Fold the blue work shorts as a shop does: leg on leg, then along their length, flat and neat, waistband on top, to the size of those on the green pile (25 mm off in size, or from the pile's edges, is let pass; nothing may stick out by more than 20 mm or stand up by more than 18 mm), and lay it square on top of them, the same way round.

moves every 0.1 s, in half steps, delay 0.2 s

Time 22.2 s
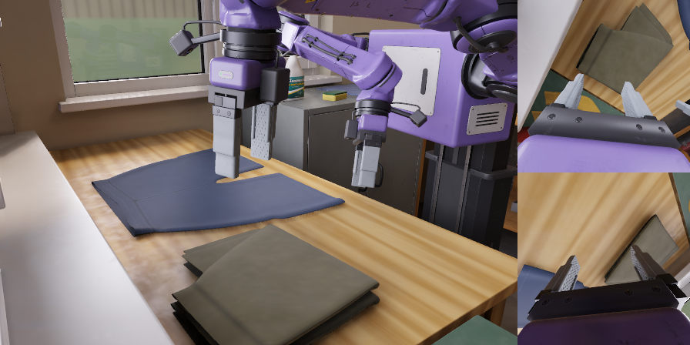C519 R550574441485594469486467407094e520502530 L496541375493600504551500586070e578496402

R524486549526534482500e496522499
R523486545524528482500e496524499
R520486537520524485500e496518501
R517488532516518487500e498516498
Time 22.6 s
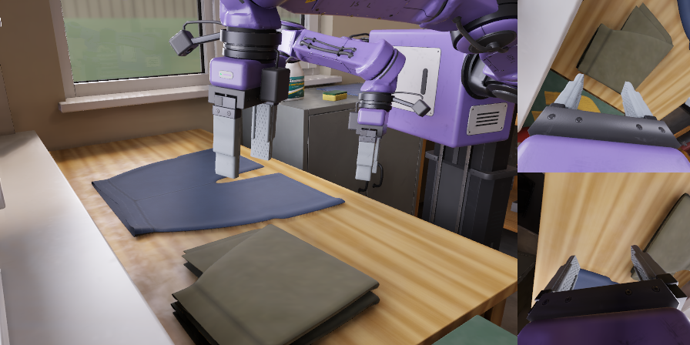C519 R555571451494599489459488409094e518508529 L496541375493600505551500586070e578496402

R512490525513514492500e498510500
R509494517511510494500e500508498
R505494509e500508498
Re500500500
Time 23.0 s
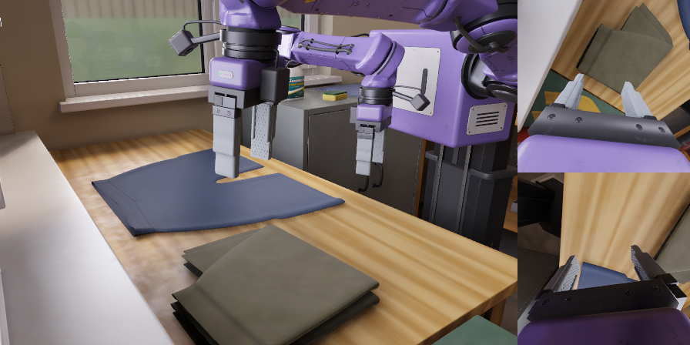C519 R558569456499600499450499413094e518511530 L496541375493600504551500586070e578496402

hold
hold
hold
hold
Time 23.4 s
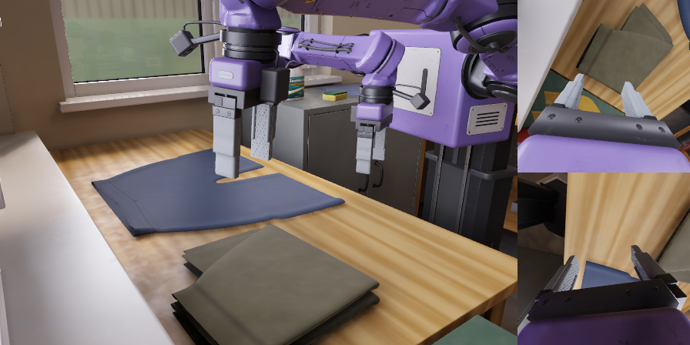C519 R558569456500600500449500414094e518511529 L496541375493600505551500586070e578496402

B500500495
B501500483
B501500466
R496500503 L497500505 B502500449
L495500507 B502500436
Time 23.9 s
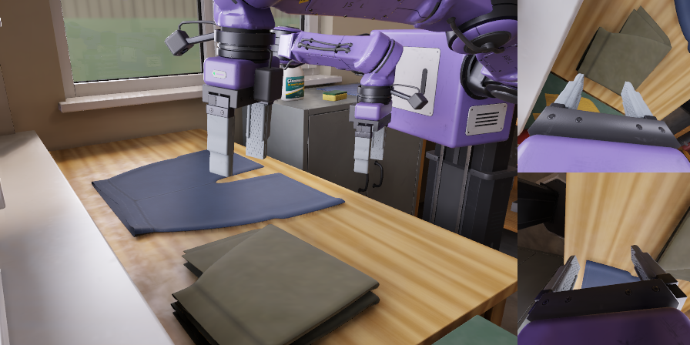C519 R557569457500600500447500415094e518511531 L492541378493600505553500585070e576496402

R497500505 B503500428
L497500505 B503500423
R500500502500502500500 B503500422
B502500425
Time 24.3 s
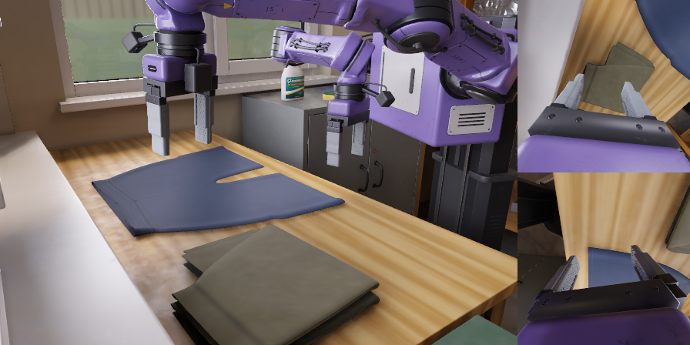C519 R546569469500600500433500426094e521511547 L469541403494600506567500574070e558496411

B502500432
L502498498 B502500442
B502500456
R502500498 L501500496 B501500472
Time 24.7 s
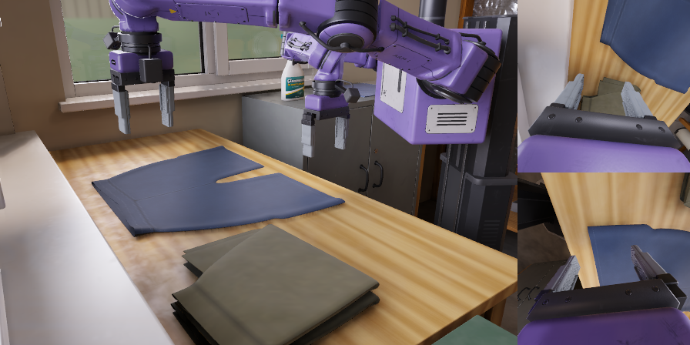C519 R537569485500600500419500441094e529511566 L448541436495600507581500559070e536496426

R501500496500498500500 L503500495
L503498493
L503498493
hold
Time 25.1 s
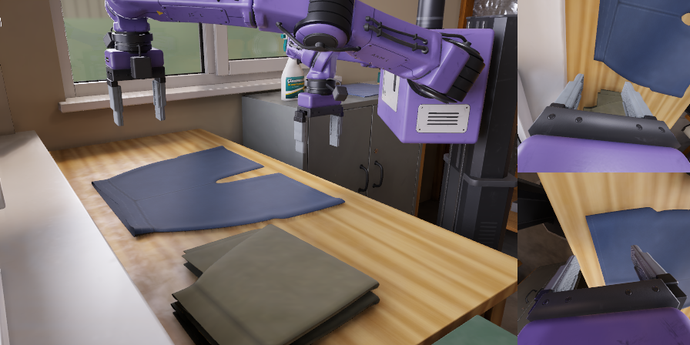C519 R535569490500600500415500447094e533511574 L443541447496600507585500553070e528496433

hold
hold
hold
hold
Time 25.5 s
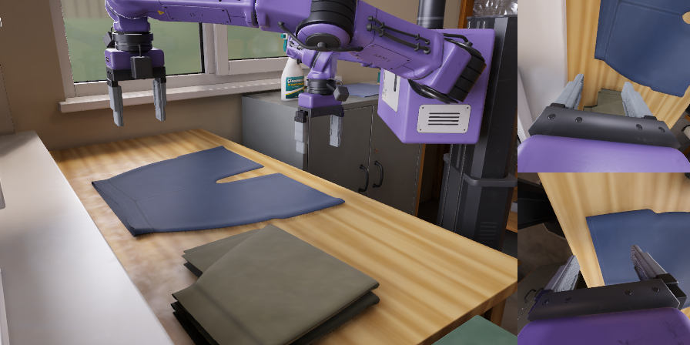C519 R535569490500600500416500446094e533511574 L443541446496600507584500554070e528496432

R503506493500500500494 L498520502505500503497
R506516489500500500484 L497544505511500506500
R511530482 L497576507518498511497
R514538476500498500490 L495594507522498515493
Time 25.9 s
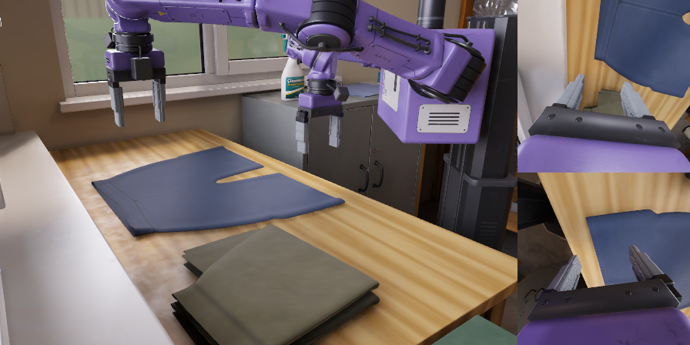C519 R535569489500600500416500446078e533511573 L443543447495599508584500554067e529496432

R516546473 L495606509525498516500
R514550476500498500490 L494608511527500518496
R513554482 L494608511527498518500
R512556484500498500497 L494608511527498518500
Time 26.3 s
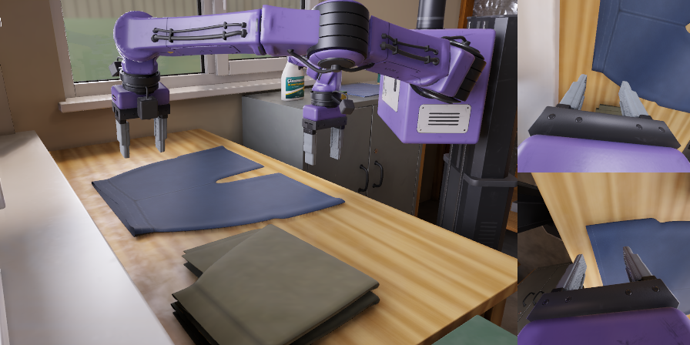C519 R538576485500600500416500446058e533514569 L442559448486597521584500554055e531503421

R510560484 L495608509522498515500
R510562484 L495608509520500513500
R508562489 L495600507514500510500
R505556493 L497590505511500506500
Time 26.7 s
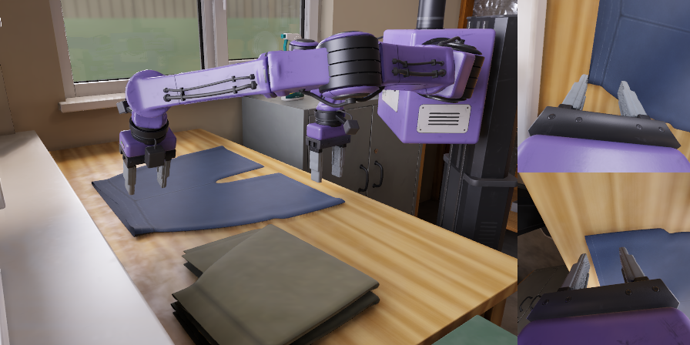C519 R540586482500600501417501445055e533520565 L441578450477591535584500555056e534514412

R503548495 L497570505507500505500
R504536497 L499554504505500503500
R504522497 L498530502503500504500
L500514500
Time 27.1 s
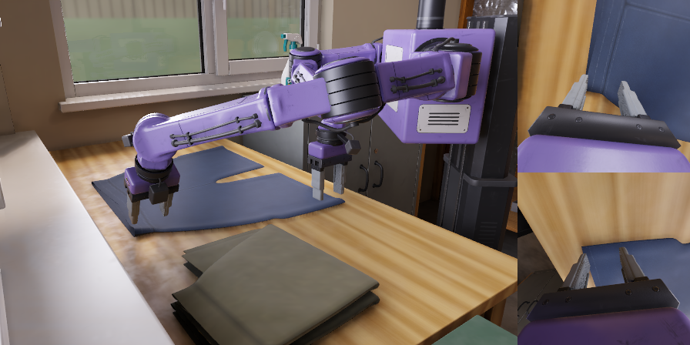C519 R541597481500600500417500445055e534526562 L440595451473587541584500555056e534524412

R500502500 L502502500
hold
hold
hold
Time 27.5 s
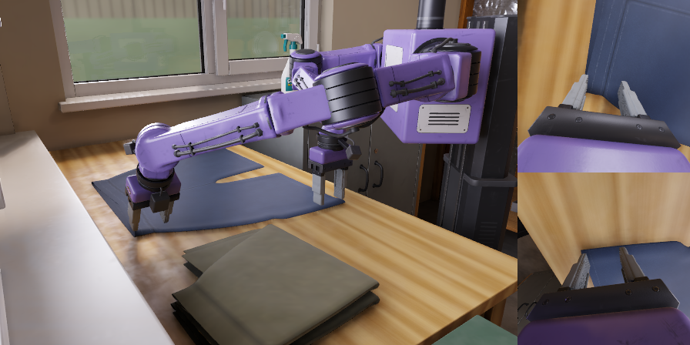C519 R541598480500600500417500445055e534527562 L440596451472587542584500555056e534525412

R500504500
R500508500
R500514500
R500514500
R500512500
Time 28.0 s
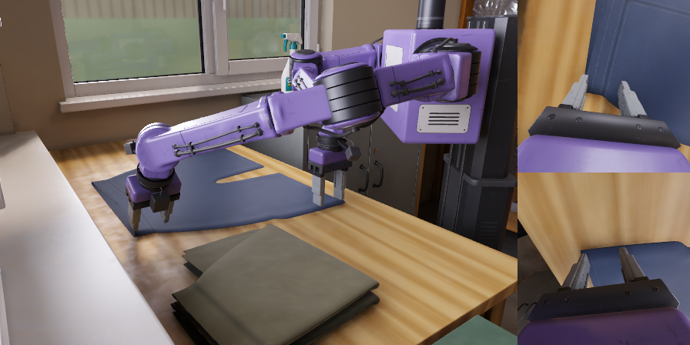C519 R541599480500600500417500445055e534527562 L440596451472587542584500555056e535525412

R500508500
hold
R500504502
R500506502
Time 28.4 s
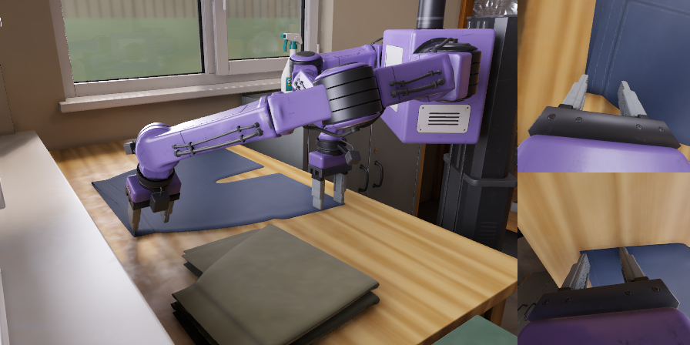C519 R541601480500600500417500445055e534528562 L440596451472587542584500555056e534525412

hold
R500504500
R500504500500500500496
hold
R498504498500500500493
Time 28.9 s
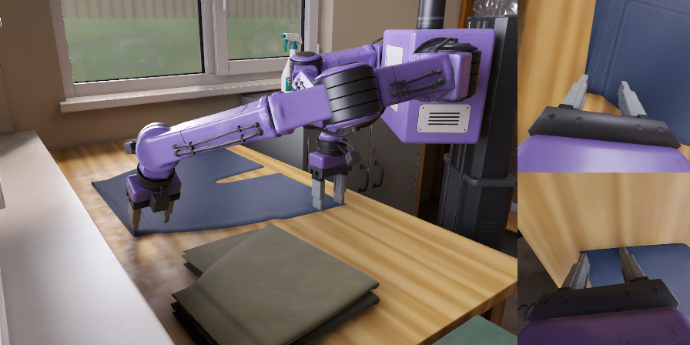C519 R541601480500600500417500445054e534529562 L440596451472587542584500555056e534525412

R495504497
R495504497500500502496
R493504497
R493506497498500500495
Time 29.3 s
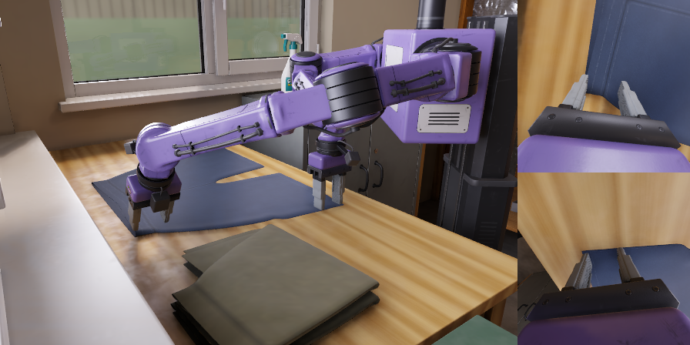C519 R541601480500600501417501445044e534529561 L440596451472587542584500555056e534525412

R493504497498500500500
R493504497498500500496
R493504497
R493506497500500500496
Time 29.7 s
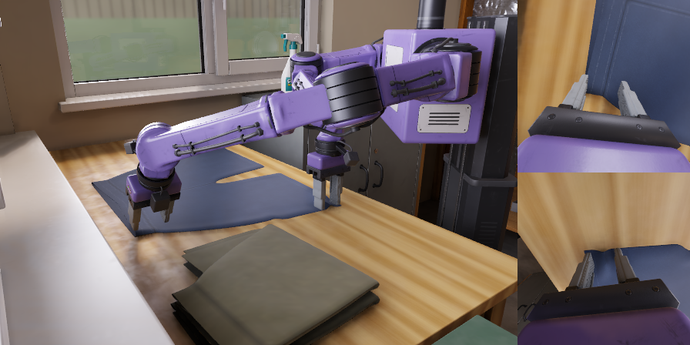C519 R540601480500600500417500445035e534529561 L440596451472587542584500555056e534525412

R495506497
R495504497500500500496
R493504497
R493506497500500500495
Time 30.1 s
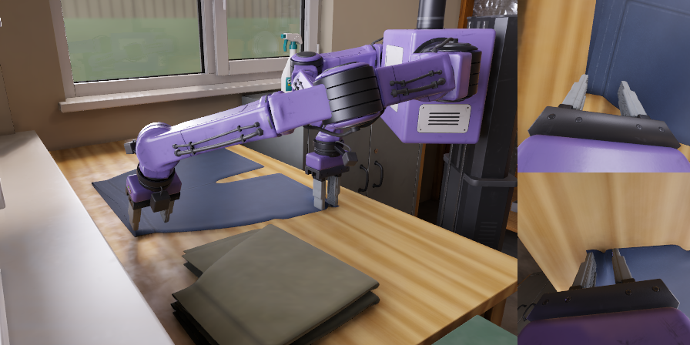C519 R539601479500600500417500445028e535529561 L440596451472587542584500555056e534525412

R493506497
R493504497500500500496
R493504497
R493506497498500502495
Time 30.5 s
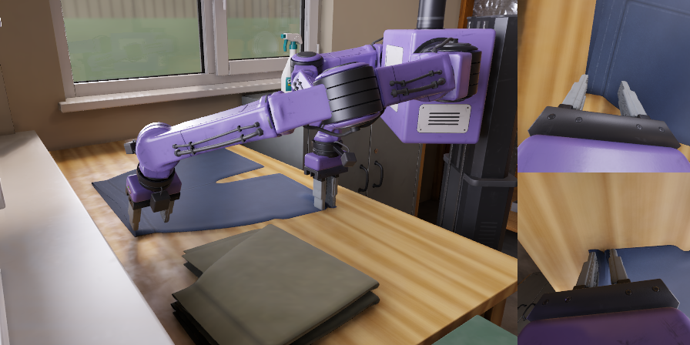C519 R538601479500600501417501445020e535529560 L440596451472587542584500555056e534525412

R495506497
R495506497498500500496
R493506497500500500500
R493504497500500500496
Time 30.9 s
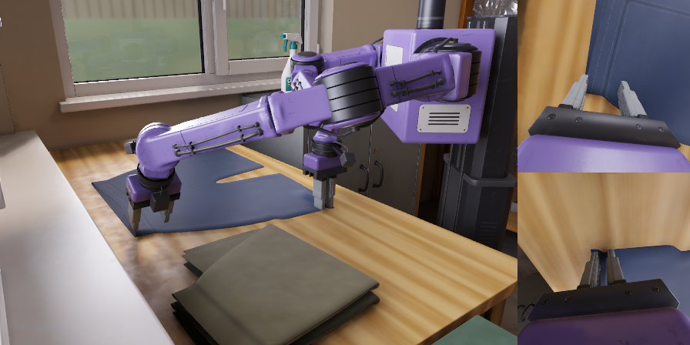C519 R537601478500600500417500445012e535529560 L440596451472587542584500555056e534525412

R493504497
R493506497500500500495
R495506497500500500495
hold
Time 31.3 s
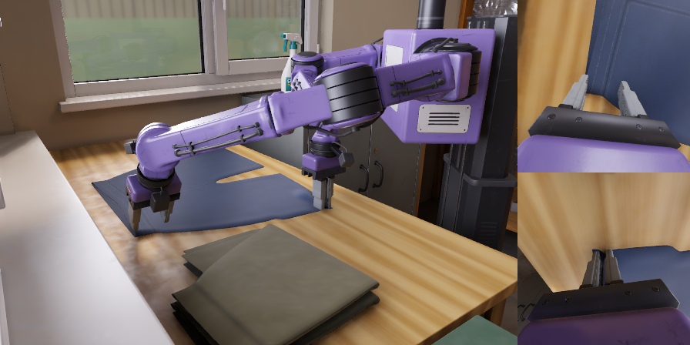C519 R537601478500600500417500445004e535528559 L440596451472587542584500555056e534525412

hold
R498504500
hold
R498506500
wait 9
R500504500
hold
R498506500
hold
hold
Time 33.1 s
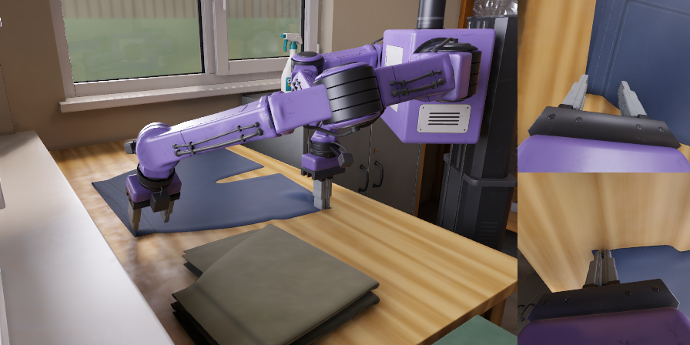C519 R536601477500600500417500445004e535528559 L440596451472587542584500555056e534525412

hold
hold
hold
hold
hold
hold
R500504500
hold
R498506500
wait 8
R500504500
hold
R500506500
hold
hold
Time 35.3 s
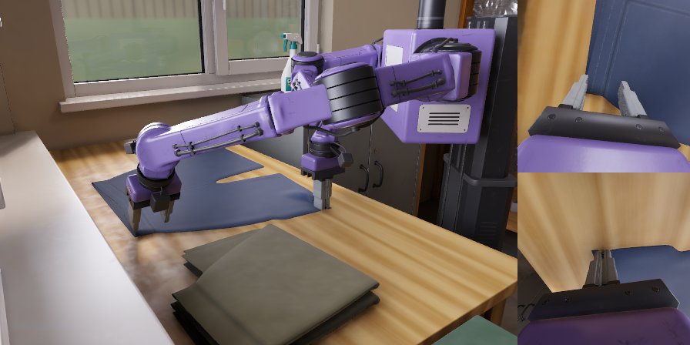C519 R536601477500600500417500445004e535528559 L440596451472587542584500555056e534525412

hold
hold
hold
hold
R498504500
hold
R498506500
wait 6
L500504500
L502512502
L504518501
L507522503
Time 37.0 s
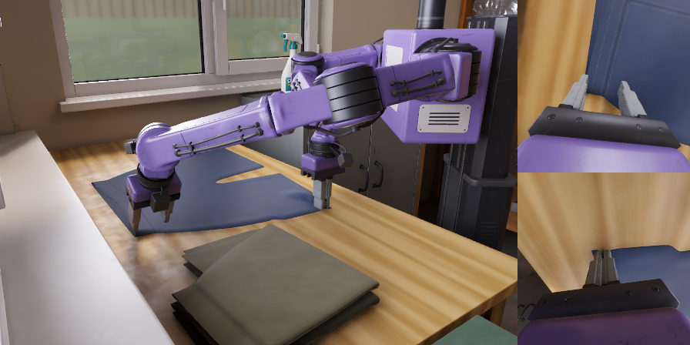C519 R536601477500600500417500445004e535528559 L441596451472587542584500555056e535525412

L504518501
L502514502
L500510502
hold
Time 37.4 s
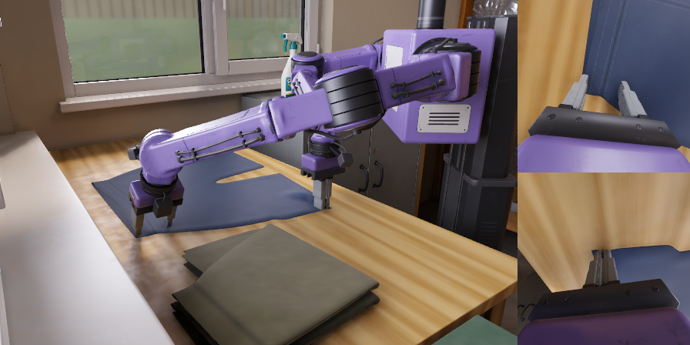C519 R536601477500600500417500445004e535528559 L441599451472586542584500555056e535527411

L500508502
hold
L500508502500500498495
L502508502
L505508503500500498492
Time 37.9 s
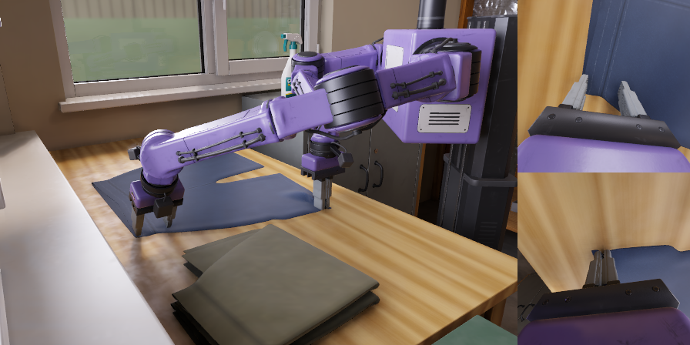C519 R536601477500600500417500445004e535528559 L441599451472586542584501555056e535527411

L505508503
L505510505500500498495
L507508505
L507508505502500498496
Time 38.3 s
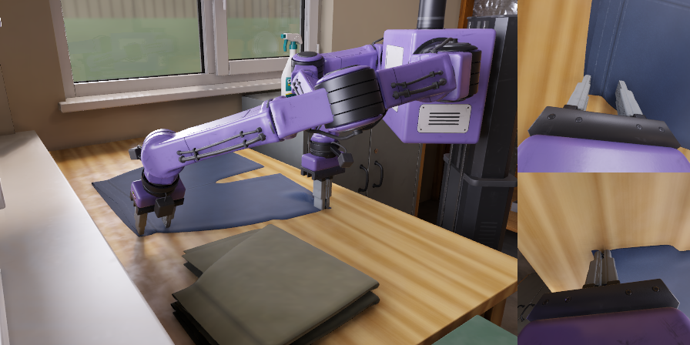C519 R536601477500600500417500445004e535528559 L442599452472586542584501555042e535526411

L507510503
L505510503502500498495
L507510505500500498500
L507510505500500498495
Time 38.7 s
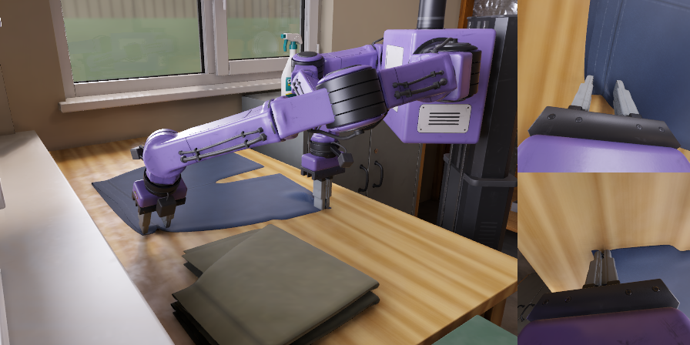C519 R536601477500600500417500445004e535528559 L443599452472586542584501555034e536526410

L507510505
L507510503500500498495
L507510503
L507510503500500498495
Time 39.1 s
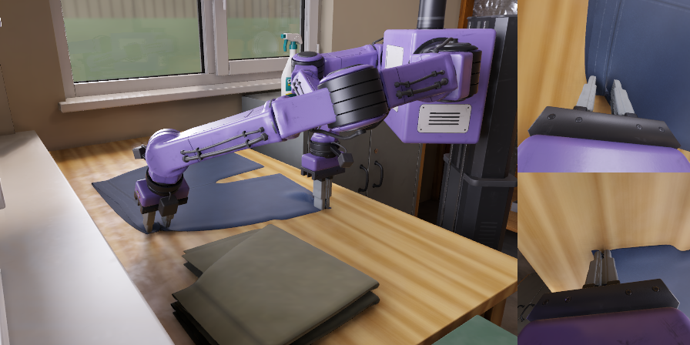C519 R536601477500600500417500445004e535528559 L444599453472586542583501555025e536526410

L507510503
L507510503500500498495
L507510503
L507510503500502498495
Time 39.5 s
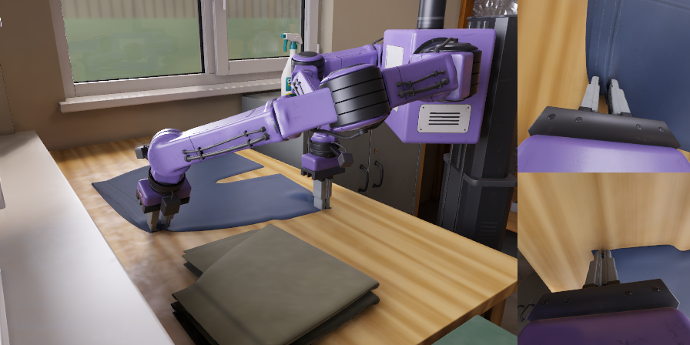C519 R536601477500600500417500445004e535529559 L444599454471586542583501555016e537526409

L507510503
L507510503500500498496
L507510505
L507510503500500498495
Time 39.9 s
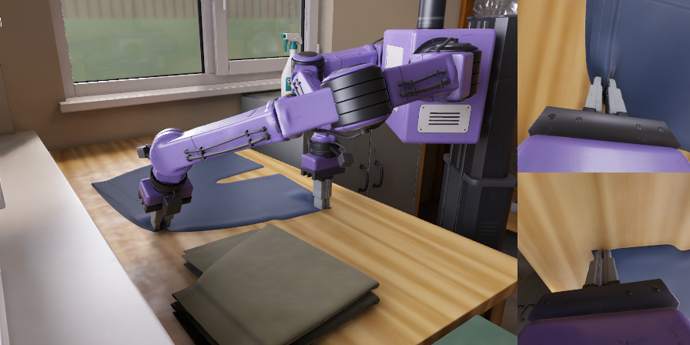C519 R536601477500600500417500445004e535529559 L445599454472586542584501555009e537526408

L504510501500500498495
hold
hold
hold
hold
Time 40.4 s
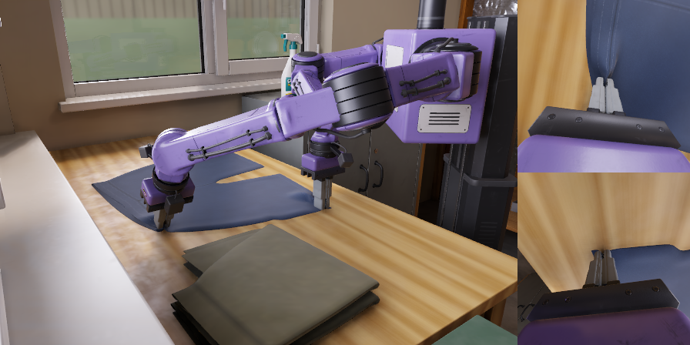C519 R536601477500600500417500445004e535529559 L446599455471586542583501555005e537525408

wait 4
R495496507498502498500 L499506504499500496500
R490484514496502499500 L497500509497500496500
R482470525491502497500 L492492515495500497500
R477456532490500498500 L489484520
R475450536488500498500 L487476522496500499500
R477448536488500498500 L487474522496498501500
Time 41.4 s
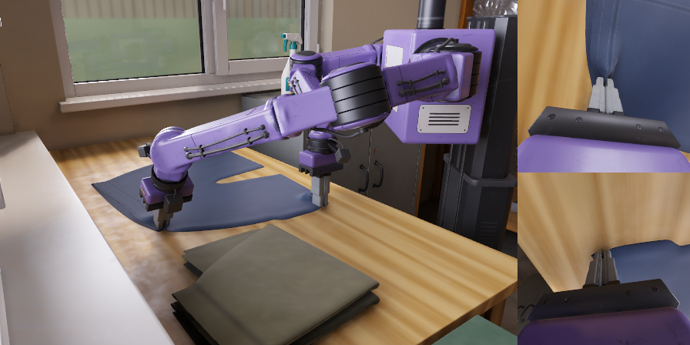C519 R534598480501600497416499446004e533527566 L445599456473587541583500555005e536524410

R477450536488500498500 L487472520494498503500
R475450536490500498500 L487474520494498503500
R475452536490500498500 L485472520494498503500
R475450536490502498500 L487474522
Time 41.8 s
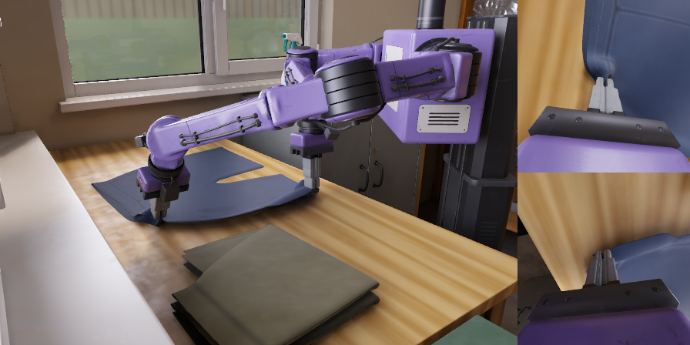C519 R530589486502599489416496446004e532524577 L443594460472588538583502556005e534522412

R475450536490502498500 L485474522496498503500
R475450536490502498500 L487474520496498503500
R477452536490500498500 L485474522494498503500
R475452538488500498500 L485474520494498503500
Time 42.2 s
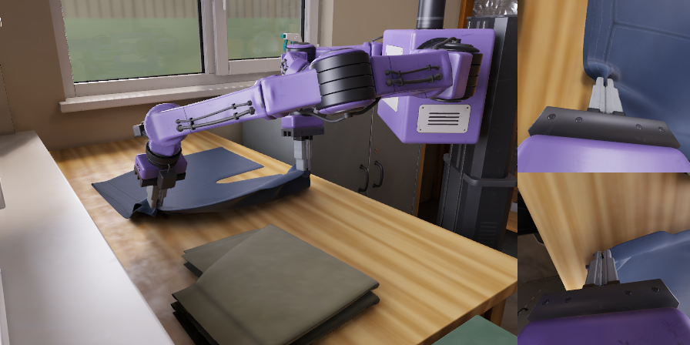C519 R526580493503598482416493447004e533521587 L440590464471589535582505557005e532519415

R475450538488500498500 L485474522
R473450538487502496500 L487476522496498501500
R475450536489502496500 L487474522494498503500
R475452536489502496500 L485474520494498503500
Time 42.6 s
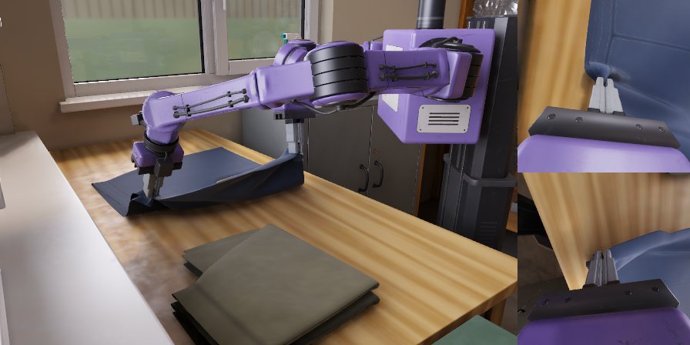C519 R521571499504597475415490448004e535519597 L438585468469589533582507557005e530517418

R475452538488500498500 L485474520494498503500
R475452538488500498500 L485474522496498503500
R475452538488502498500 L485474522494498503500
R473452538490502498500 L485476522494498503500
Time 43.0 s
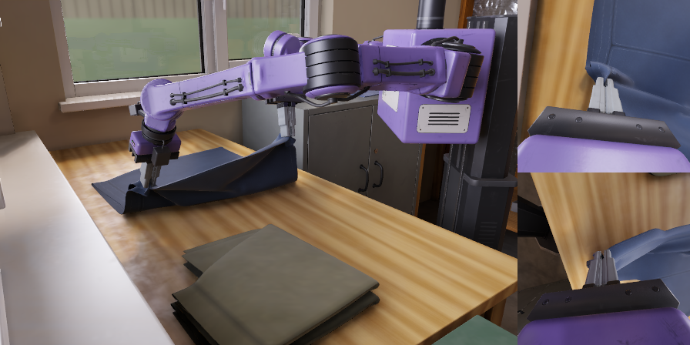C519 R517564505506595469415488449004e537518603 L436581471468590530581510558005e529515421

R473452538488502498500 L485476522
R473452538488502498500 L485476522496498503500
R474452540487502496500e517502532 L485474522494498503500
R474452540487502496500 L486474524494498503500
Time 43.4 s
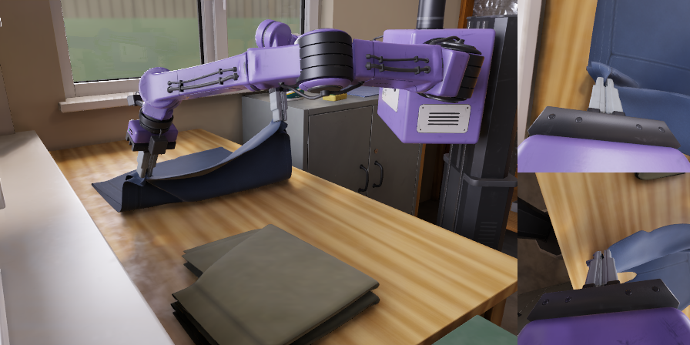C519 R513555512506592461414485451004e540517610 L433577475466590527580513559005e527513426

R474454540487502496500 L485474522494498503500
R474454540488502498500 L485476522494498503500
R474454540488502498500 L485476522494498503500
R474454540488502498500 L485476522494498503500
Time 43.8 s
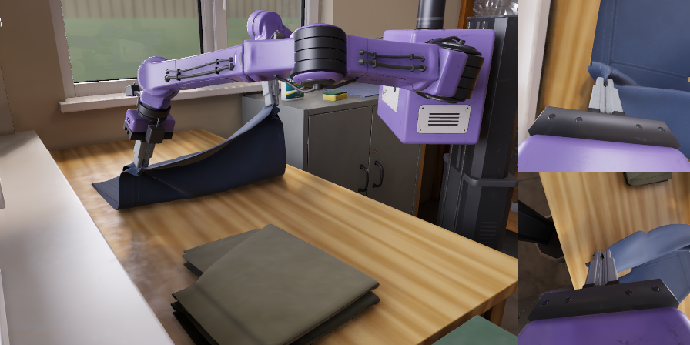C519 R508546519508588454413483453004e543517616 L430572479465591523579515559005e525511431

R472454541487502496500 L484474525494498503500
R474456540487502496500 L484476525494498503500
R472456543487504496500 L484476525494498503500
R472458545487504496500 L484476525494498503490
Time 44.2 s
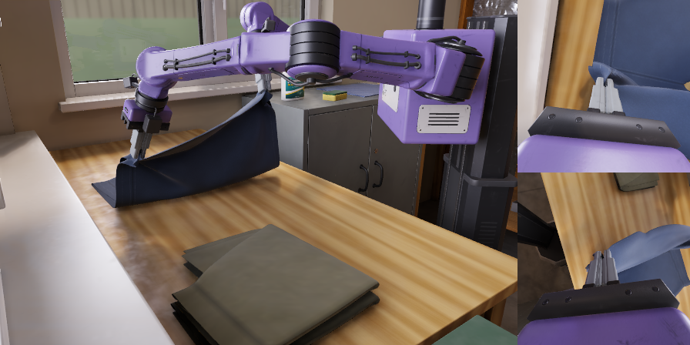C519 R503538526508584447412481456004e546517620 L428568483463591520578519560005e523509436

R471460547486504498500 L484476527494498503500
R468466545486502498500 L482478527494498503500
R470484543487504496500 L484484525494498503500
R473500538489504496500 L485488520494498503500
